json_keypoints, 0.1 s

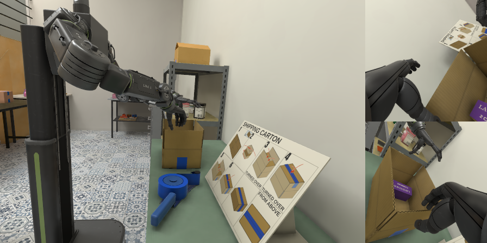R 472 -118 973, 14 18 -97, 63 74 23, 30, tips 12 18 105, 18 60 106, 3 61 105, -11 61 102, -23 63 92. L 569 128 994, 38 -32 -87, -67 55 -50, 81, tips 13 31 89, 18 -110 90, 3 -111 91, -10 -111 88, -26 -105 70. Base. Camera 397 -970 1165, 12 97 -20, 99 -11 6
{"right": {"points": [455.4, -139.3, 1089.8, 456.3, -136.3, 967.3, 487.9, -99.1, 978.6], "thumb": [12.4, 17.9, 104.8], "index": [18.0, 60.4, 105.6], "middle": [3.3, 61.0, 105.4], "ring": [-10.6, 61.2, 101.9], "little": [-22.9, 62.7, 91.8]}, "left": {"points": [522.5, 166.3, 1097.8, 534.9, 156.1, 968.7, 602.2, 100.6, 1018.8], "thumb": [13.0, 31.2, 88.5], "index": [17.6, -110.0, 89.8], "middle": [3.4, -110.6, 90.9], "ring": [-10.3, -110.8, 87.9], "little": [-25.8, -105.3, 69.7]}, "base": [0.0, 0.0, 0.000]}

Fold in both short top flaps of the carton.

{"right": {"points": [455.1, -180.0, 1048.3, 468.8, -164.3, 927.5, 499.5, -128.5, 946.3], "thumb": [13.1, 17.0, 104.4], "index": [18.0, 60.5, 105.6], "middle": [3.2, 61.5, 105.4], "ring": [-10.6, 61.1, 101.9], "little": [-22.9, 62.9, 91.8]}, "left": {"points": [524.3, 181.4, 1065.5, 542.5, 166.6, 937.5, 608.4, 114.1, 992.5], "index": [17.5, -109.9, 90.1], "middle": [3.4, -109.9, 91.5], "ring": [-10.8, -111.5, 87.1], "little": [-25.6, -105.5, 69.7]}}
